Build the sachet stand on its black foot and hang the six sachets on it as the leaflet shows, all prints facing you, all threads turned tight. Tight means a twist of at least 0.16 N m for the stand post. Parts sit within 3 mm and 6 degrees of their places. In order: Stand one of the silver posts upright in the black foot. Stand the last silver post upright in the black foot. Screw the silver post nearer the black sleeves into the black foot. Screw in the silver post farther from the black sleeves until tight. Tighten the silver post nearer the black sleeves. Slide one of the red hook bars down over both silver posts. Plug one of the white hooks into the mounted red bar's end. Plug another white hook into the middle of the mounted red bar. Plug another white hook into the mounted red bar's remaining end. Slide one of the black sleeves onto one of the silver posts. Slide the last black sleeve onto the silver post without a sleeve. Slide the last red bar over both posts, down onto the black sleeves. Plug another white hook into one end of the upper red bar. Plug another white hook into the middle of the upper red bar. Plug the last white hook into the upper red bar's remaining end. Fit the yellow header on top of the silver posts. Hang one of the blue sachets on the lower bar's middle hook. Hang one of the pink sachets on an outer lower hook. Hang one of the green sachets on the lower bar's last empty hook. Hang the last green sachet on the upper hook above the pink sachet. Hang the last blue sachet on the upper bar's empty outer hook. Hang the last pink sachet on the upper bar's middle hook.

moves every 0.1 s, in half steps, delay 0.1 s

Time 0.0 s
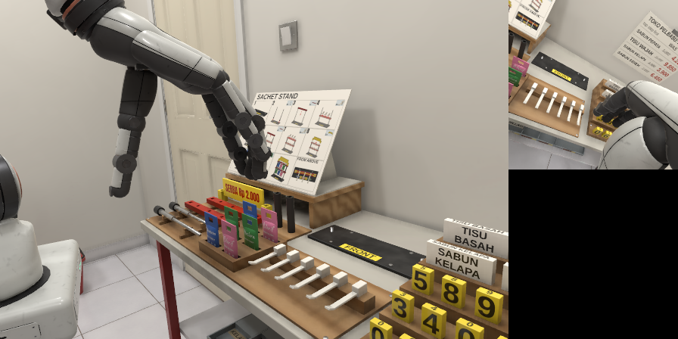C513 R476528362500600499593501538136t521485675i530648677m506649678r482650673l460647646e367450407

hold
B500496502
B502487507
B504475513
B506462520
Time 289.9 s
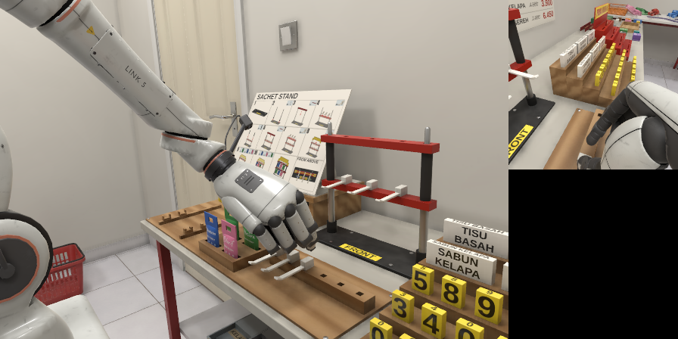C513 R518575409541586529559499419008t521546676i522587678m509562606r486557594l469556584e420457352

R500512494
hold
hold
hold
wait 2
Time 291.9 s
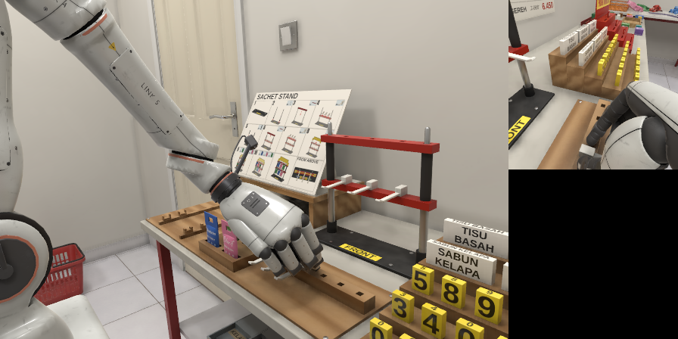C513 R520584409541586529559499419008t522546676i522587678m509562606r486557594l469556584e426458359

R500500498t499504500i500496500
hold
Rt499504500i500496500
Rt499504500i500496500
Rt499504500i500496500
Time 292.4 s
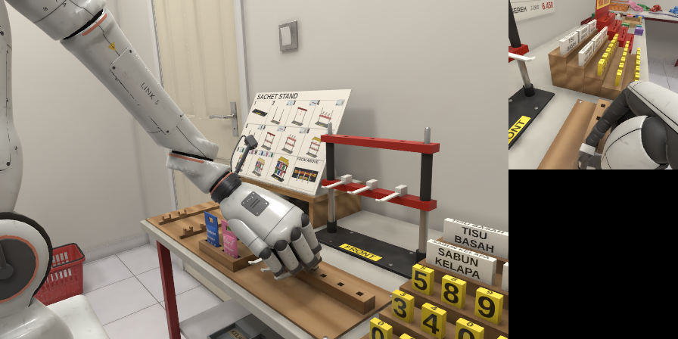C513 R520584409541586529559500419003t522549677i522583678m509562606r486557594l469556584e425458359

Rt500502499i501498499m500500499
Rt500509497i501492497m500500497r500500497l501500498
Rt501515495i502486495m500499495r500500496l501501496
Rt500512497i501490497m500500495r500500496
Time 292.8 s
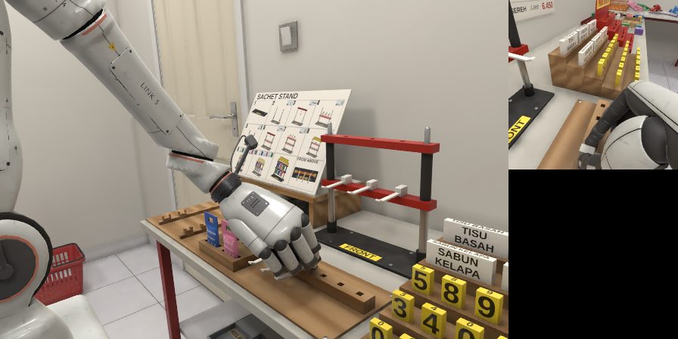C513 R520584409541586529559500419001t522550676i523581678m509562605r486557593l470556584e425458359

Rt500507498i501495498m500500495r500500496l501501496
R500496500m500500496r500500496l501501497
R500488500i501494498m500500496r500501496l501501497
R502470500t500506498m500500496r500501496l500501497
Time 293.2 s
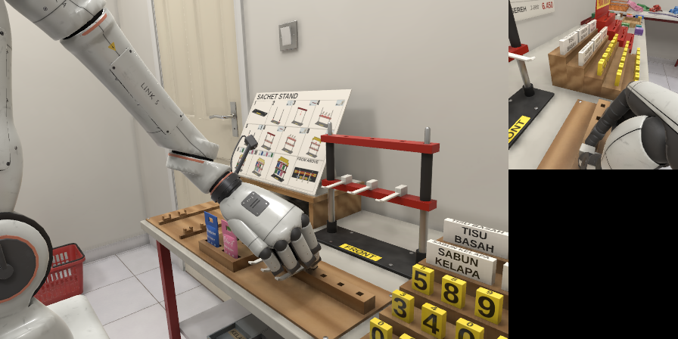C513 R520584409541586529559500419000t522550676i523581678m509562598r486557587l470557579e425458359

R504446500m500500496r500501496l500501497
R512426504m500500496r499501496l500501497
R526412507500502500500t501507498i501493498m500500496r499501497l500501497
R542408508t501509497i501491497m500501496r499502498
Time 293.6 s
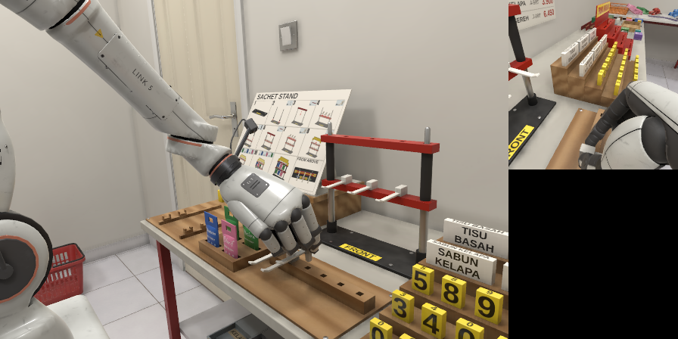C513 R521574410541586529559499419000t521550676i523581678m509563593r486558582l470559575e421457353

R556408510498502500500t501511497i501490497r500502498
R564408510t501509497i501491497m500501498l500500499
R568408509498502498500t502511497i502490497r500502499
R568408509498504498500t501509497i501491497
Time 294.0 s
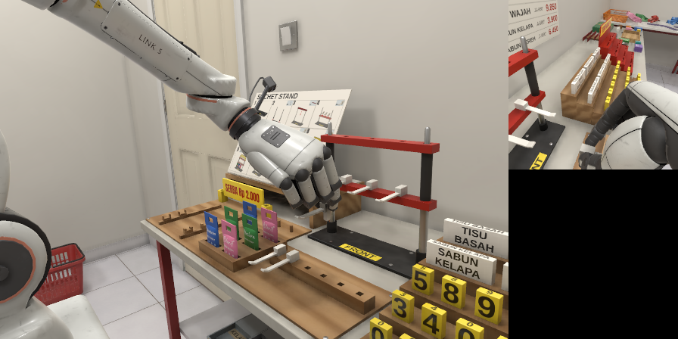C513 R532554412541587528557499418000t522551676i523581678m509564590r486560580l469559572e419457351

R566410510t501507498i501493498
R566410510t501509498i501491497
R568410509500502498500t501511497i502490496
R569422517498504498500t501513496i502488496
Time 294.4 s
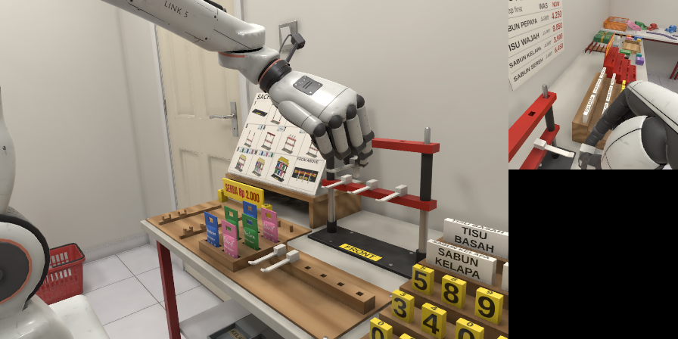C513 R547534414541587526556498417001t522550676i523581678m509564589r486561579l469559572e424457355

R575436527t502514496i502487496
R573462537t502516495i502485495
R570486541
R555502536i503484494
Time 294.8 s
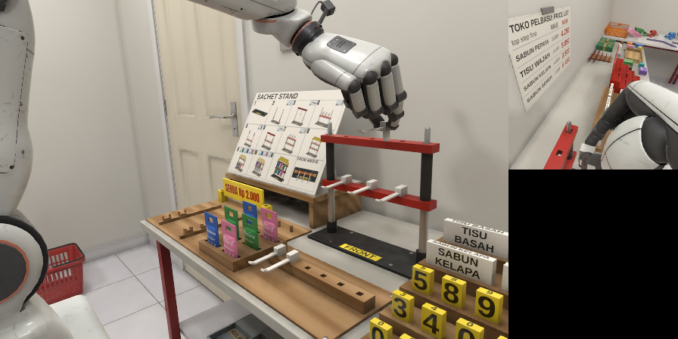C513 R563520419541588524554497416000t522551676i523581678m509564589r486561579l469559572e435460364

R535506525
R516504511
R504500504
Rt501511497i501490497
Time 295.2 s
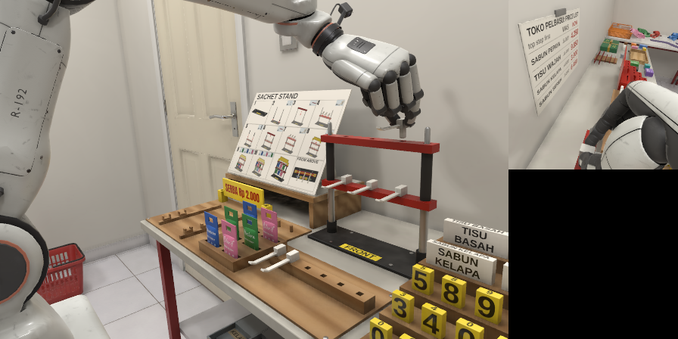C513 R571521425542588524554497416000t522551676i523581678m509564589r486561579l469559572e443463370

Rt501506498i500494498
hold
hold
R498502498500498498500
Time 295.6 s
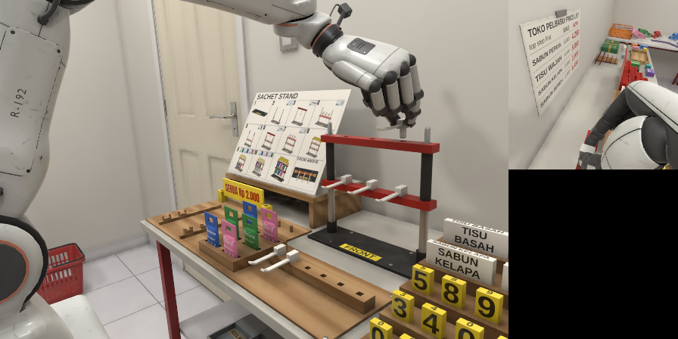C513 R571521425542587524554497416001t522550676i523581678m509564589r486561579l469559572e443463370

R498504498498498498500
R498506500498498500500
R498508500498498500500
R498508498
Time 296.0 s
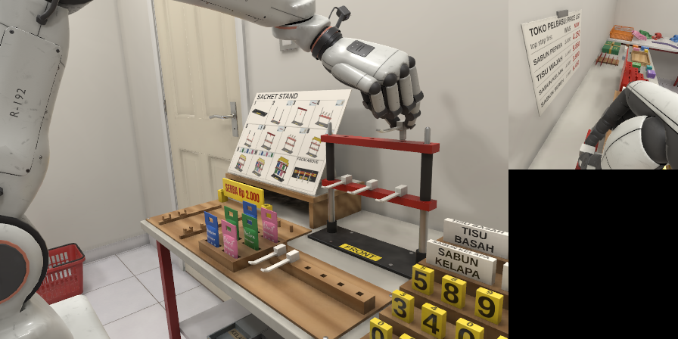C513 R571522425543587524555496417001t522550676i523581678m509564589r486561579l469559572e442463370

R498504498
hold
hold
hold
